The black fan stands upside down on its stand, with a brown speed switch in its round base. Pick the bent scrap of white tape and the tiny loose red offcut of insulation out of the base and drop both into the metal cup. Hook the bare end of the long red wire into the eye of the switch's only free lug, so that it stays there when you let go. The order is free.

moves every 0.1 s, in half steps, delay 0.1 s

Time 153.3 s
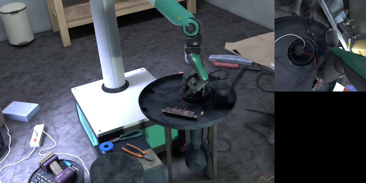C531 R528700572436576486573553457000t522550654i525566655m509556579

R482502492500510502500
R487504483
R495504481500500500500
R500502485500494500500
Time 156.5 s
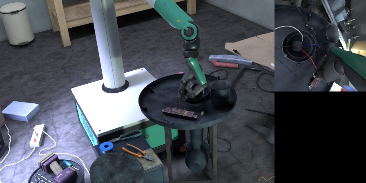C531 R527702566435572478574554460000t522550654i525566655m509556579

R505506505489500507500
R503506505489500507500
R503502503
hold
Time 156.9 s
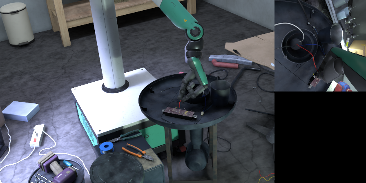C531 R528703567431567472571555456000t522550654i525566655m509556579

R500500500500500500500
R500500500
hold
hold
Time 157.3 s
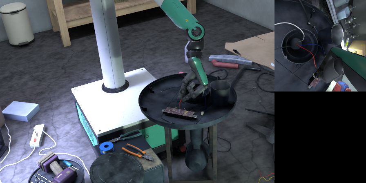C531 R528703567431567472571555456000t522550654i525566655m509556579

hold
R500502500
R500504502
hold
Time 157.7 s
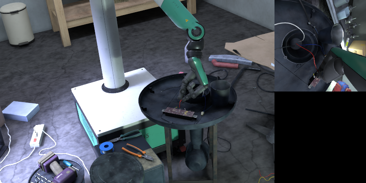C531 R528703567431566472571555456000t522550654i525566655m509556579

hold
hold
hold
hold
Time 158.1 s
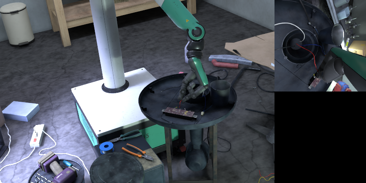C531 R528703567431567472571555456000t522550654i525565655m509556579

hold
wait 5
R497496497505500497500
R495490495511500493500
R495492497509500494500
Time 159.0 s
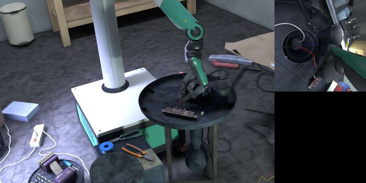C531 R527703567432569474572555457000t522550654i525565655m509556579

hold
hold
hold
R502498500
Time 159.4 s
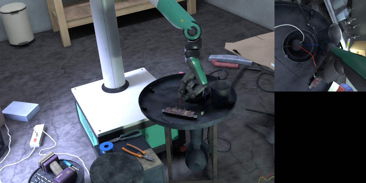C531 R527702567433571476573555459000t522550654i525565655m509556579

R502496501
R500496502
R500496502
hold
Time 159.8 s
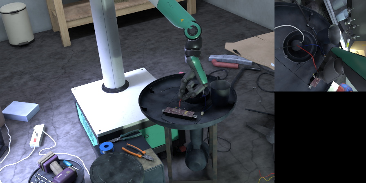C531 R528701567433571476573555459000t522550654i525565655m509556579

hold
hold
hold
hold
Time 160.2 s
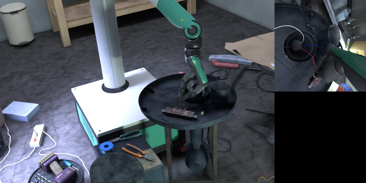C531 R528701567433571476573555459000t522550654i525565655m509556579

hold
hold
hold
hold
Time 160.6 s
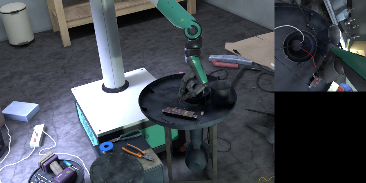C531 R527701567433571476573555459000t522550654i525565655m509556579

R498502499
hold
R498502499
R499500496
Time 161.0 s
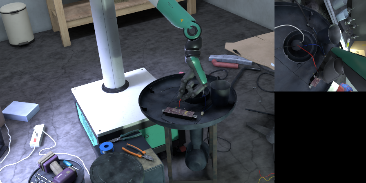C531 R527702567433571476573555459000t522550654i525565655m509556579

R500500498
hold
hold
hold
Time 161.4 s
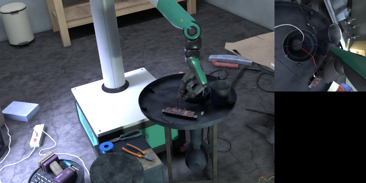C531 R527702567433571476573555459000t522550654i525566655m509556579

hold
R500502500
R500504500
hold
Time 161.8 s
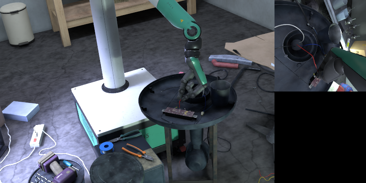C531 R527702567433571476573555459000t522550654i525565655m509556579

R500502500
R500504500
hold
hold
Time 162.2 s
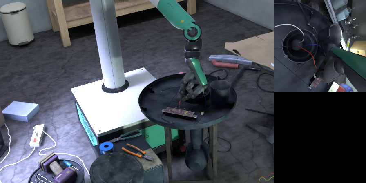C531 R527703566433571476573555459000t522550654i525565655m509556579

hold
hold
R500498500
R500494500
R500492502
